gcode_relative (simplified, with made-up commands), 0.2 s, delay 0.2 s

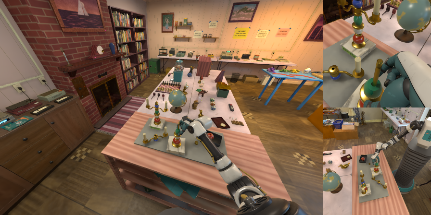R 518 -350 977, 16 44 -88, 94 -35 0, 34, tips 15 13 124, 15 80 125, 7 43 73, -10 41 63, -22 40 57. Base. Camera 73 -38 1556, 75 -31 -58, -38 -93 0

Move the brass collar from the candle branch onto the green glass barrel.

G91 G1 X-2.2 Y-5.4 Z1.4 A0.0 B0.0 C0.0 S33.7
M100 (little) -0.8 -1.1 0.4
